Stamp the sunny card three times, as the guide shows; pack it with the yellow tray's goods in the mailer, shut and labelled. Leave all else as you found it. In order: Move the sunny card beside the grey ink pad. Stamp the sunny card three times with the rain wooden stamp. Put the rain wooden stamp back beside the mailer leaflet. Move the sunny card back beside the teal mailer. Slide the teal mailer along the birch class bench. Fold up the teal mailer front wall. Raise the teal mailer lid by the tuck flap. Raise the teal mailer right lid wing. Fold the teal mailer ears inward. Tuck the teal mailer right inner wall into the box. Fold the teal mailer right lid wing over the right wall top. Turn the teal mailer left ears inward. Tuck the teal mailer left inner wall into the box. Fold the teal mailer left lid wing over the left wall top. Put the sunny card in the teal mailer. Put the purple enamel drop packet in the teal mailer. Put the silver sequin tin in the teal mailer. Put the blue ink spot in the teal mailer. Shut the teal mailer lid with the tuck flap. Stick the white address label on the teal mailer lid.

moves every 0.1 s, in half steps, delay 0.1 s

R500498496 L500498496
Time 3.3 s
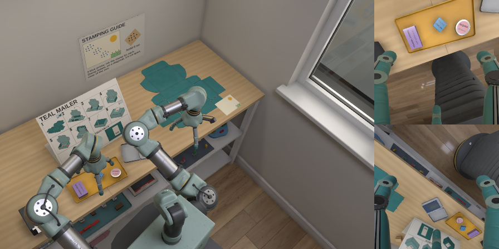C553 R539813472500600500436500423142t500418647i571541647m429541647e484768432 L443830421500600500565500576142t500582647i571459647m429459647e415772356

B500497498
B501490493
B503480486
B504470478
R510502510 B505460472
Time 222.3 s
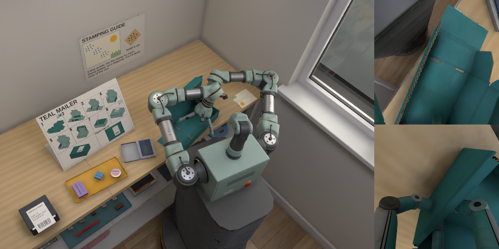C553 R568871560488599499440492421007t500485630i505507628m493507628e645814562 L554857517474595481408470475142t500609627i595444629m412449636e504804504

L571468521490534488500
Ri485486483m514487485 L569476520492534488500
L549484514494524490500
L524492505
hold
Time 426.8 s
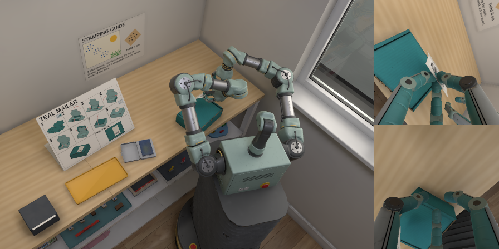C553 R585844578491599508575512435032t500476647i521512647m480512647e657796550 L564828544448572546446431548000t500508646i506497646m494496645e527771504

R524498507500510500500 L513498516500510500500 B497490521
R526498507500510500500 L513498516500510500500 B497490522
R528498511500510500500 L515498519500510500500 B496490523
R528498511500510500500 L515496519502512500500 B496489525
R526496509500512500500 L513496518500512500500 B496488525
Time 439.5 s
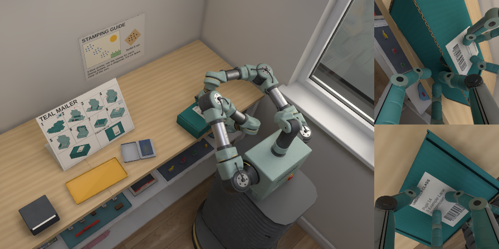C553 R565859546496600504576506435044t500457650i520512646m480512646e635804564 L584869529442564550452423542017t500511643i517490647m484491647e562790497

R533508469t500549480i469481477m531482477 Lt500517507
R529508473t500550478m524486481 Lt500522509
R525510477i482493486m518492486 Lt500528512
Rt500544481i486499493m514498492 Lt500532513
Rt500539485i490503497m510502496 Lt500536513
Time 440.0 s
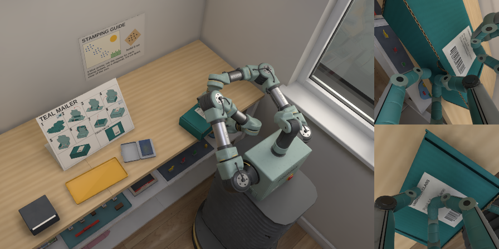C553 R568859544494600505576508435020t500461649i505495636m495495636e637805565 L586868529442564551452423542012t500504639i517490647m484490647e564790498

Rt500537486i492504498m508503497 Lt500540513
Rt500536487i494504498m507503497 Lt500543513
Rt500495503i518513509m483513509 Lt500522505
Ri517512508m484512508 Lt500490498
R500496496498500498500i515511507 Lt500481497
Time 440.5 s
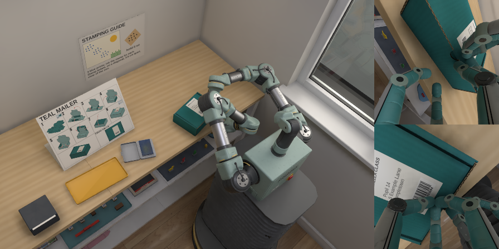C553 R571860541498600502576503435016t500484643i515506644m486506644e637805566 L583869530441564550452423541036t500540652i517490647m483491647e562790497

Rt500490504m492507503 Lt500480496
R500498498t500492503i503504502m494505502 L510498492t500488497
R500492500t500493503 L521498479t500494498
R500482500t500493502i501503501 L527488459
R500470498t500494502m500500501 L522470437t500499499
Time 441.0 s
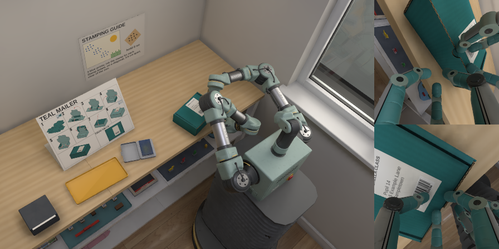C553 R571859541498600502576502435034t500475647i521512647m478513647e637805565 L585869528442564550451423541023t500520647i517490647m483491647e563790498

R502452496t500499500i499500500m502499500 L505446418500500500500
R500436496t500503499i499499500 L489428406
R504424502t500504499 L481432419
R510420514 L484456451
R515432517 L493482480
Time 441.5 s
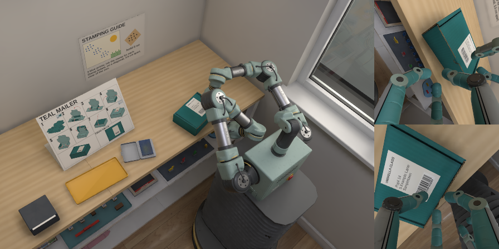C553 R571846542498600502576502435033t500475647i521513647m479512647e639796563 L585857511442564550451423541022t500519646i517490647m483491647e563780492

R513458516
hold
hold
hold
hold
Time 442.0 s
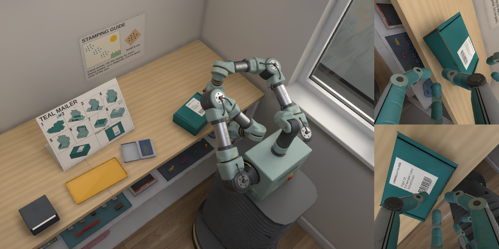C553 R573841544498600501576502435033t500476647i521512647m479512647e640792562 L585856511442564550451423542022t500519646i517490647m483491647e563780491

hold
hold
R500498496
R498498496
hold
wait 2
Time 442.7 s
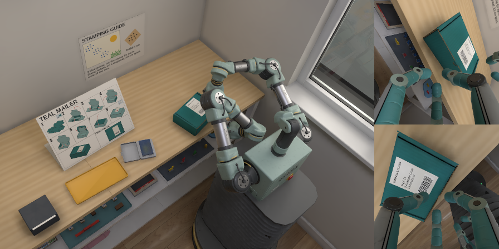C553 R572841544498600502576502435033t500476647i521512647m479512647e640792562 L585856511442564550451423542022t500519646i517490647m483491647e563780491

R471520515500496500500
R439542532500494500500
R412564547500492500500
R410564549502492502500 L498498498
R431560536502494502500
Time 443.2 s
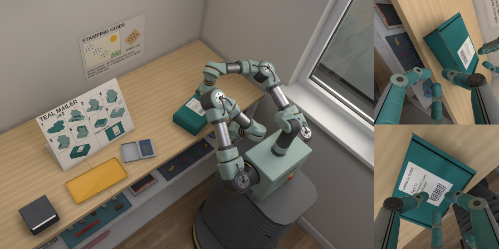C553 R562849550499600501578502438033t500476647i521512647m479512647e634796560 L585856511442564550451423542022t500519646i517490647m483491647e563780491

R461552521
R484540507
R496528502
R500518500
R502514498
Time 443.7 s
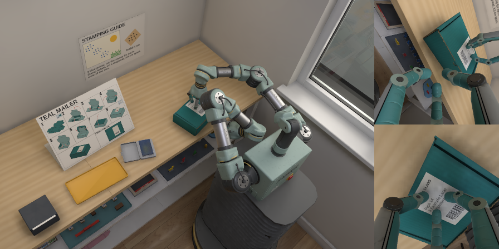C553 R554859554498600502579503439033t500476647i521512647m479512647e626804558 L585856511442564550451423542022t500519646i517490647m483491647e563780491

R502510498
hold
hold
R500498498
R504488496
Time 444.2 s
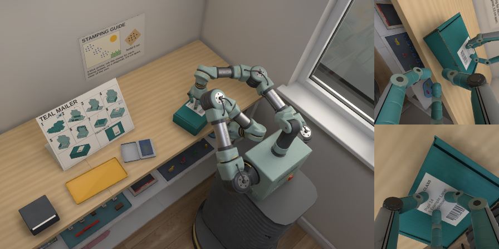C553 R554859554497600502579503439033t500476647i521512647m479512647e626804558 L585856511442564550451423542022t500519646i517490647m483491647e563780491

R517482485
R533478473
R545486464
R543498464
R529510475
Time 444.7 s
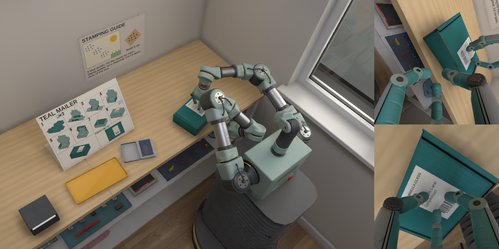C553 R560856550498600502579503439033t500476647i521512647m479512647e630802560 L585856511442564550451423542022t500519646i517490647m483491647e563780491

R516518487
R504518494
R502516498
R500510498
hold
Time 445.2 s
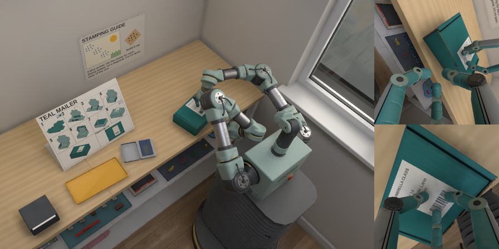C553 R562859548497600502579503439033t500476647i521512647m479512647e632803562 L585856511442564550451423542022t500519646i517490647m483491647e563780491

R500510498
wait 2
R500502498
R500494498
R500478498
R502460498
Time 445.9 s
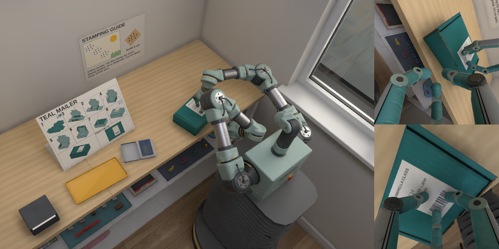C553 R562859548498600502579503439033t500476647i521512647m479512647e632803562 L585856511442564550451423542022t500519646i517490647m483491647e563780491

R502438496
R502428496
R500446496
R500470498
hold
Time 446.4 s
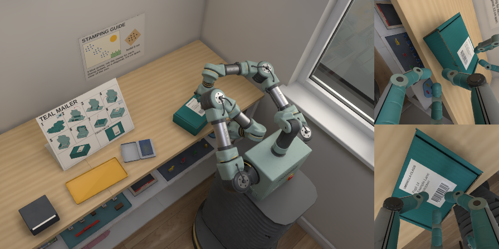C553 R562848548498600502579503439033t500476647i521512647m479512647e633796560 L585856511442564550451423542022t500519646i517490647m483491647e563780491

hold
R502498498
R504494500t500496500i503502500m497502500 Lt500504500i503498500m496498500
R510468512t500488500i511506500m490506500e508492500 Lt500513500i511494500m489494500
R521438529t500482500i516509500m484509500 Lt500518500i516491500m484491500
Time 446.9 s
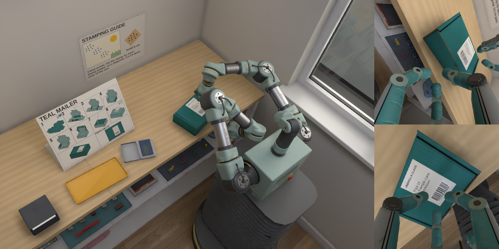C553 R563847548498600502579503439036t500474647i522513647m478513647e633796559 L585856511442564550451423542026t500521646i518490647m482490647e563780491

R536418553 Lm487492500
R547414570
R555416582
R553422580
R538444557
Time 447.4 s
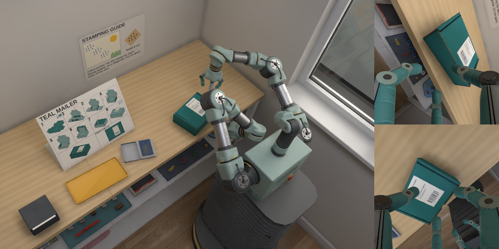C553 R571830562498600502579503439069t500457647i537521647m463521647e640787559 L585856511442564550451423542059t500538647i533481647m468481647e563780491

hold
hold
hold
hold
hold
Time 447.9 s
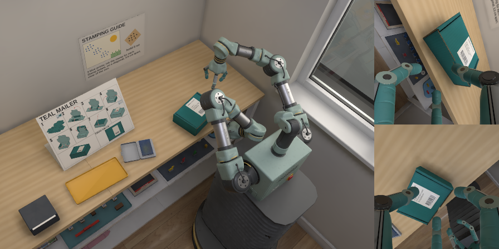C553 R574826567498600502579503439070t500457647i537521647m463522647e644783559 L585856511442564550451423542060t500538646i533481647m467481647e563780491

hold
hold
hold
hold
hold
